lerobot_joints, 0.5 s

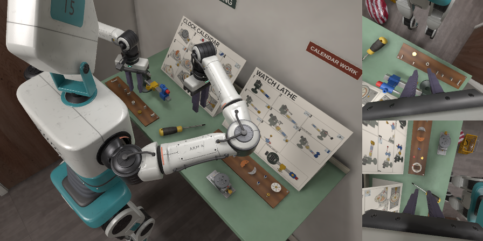R joints 101 39 -82 103 -78 102 -17, 433 -159 197, 0 0 -100, -99 10 0, 28. L joints 95 45 -88 122 -84 93 108, 368 157 115, 0 0 -100, -51 86 0, 32. Torso joints 392. Base. Camera -119 -585 1003, 44 42 -79, 70 -72 1
{"right_j1.pos": 101.4, "right_j2.pos": 38.8, "right_j3.pos": -82.4, "right_j4.pos": 103.4, "right_j5.pos": -77.8, "right_j6.pos": 102.0, "right_j7.pos": -17.5, "right_grip.pos": 22, "left_j1.pos": 94.9, "left_j2.pos": 44.6, "left_j3.pos": -88.1, "left_j4.pos": 121.9, "left_j5.pos": -84.2, "left_j6.pos": 92.9, "left_j7.pos": 108.4, "left_grip.pos": 25, "t1.pos": 391.8, "forward.pos": 0.0, "left.pos": 0.0, "turn_left.pos": 0.0}

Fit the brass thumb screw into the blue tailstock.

{"right_j1.pos": 101.8, "right_j2.pos": 38.5, "right_j3.pos": -82.3, "right_j4.pos": 103.1, "right_j5.pos": -77.5, "right_j6.pos": 102.4, "right_j7.pos": -17.3, "right_grip.pos": 22, "left_j1.pos": 92.2, "left_j2.pos": 35.9, "left_j3.pos": -93.6, "left_j4.pos": 126.1, "left_j5.pos": -89.9, "left_j6.pos": 87.0, "left_j7.pos": 158.8, "left_grip.pos": 25, "t1.pos": 388.8, "forward.pos": -0.2, "left.pos": 0.0, "turn_left.pos": 0.0}
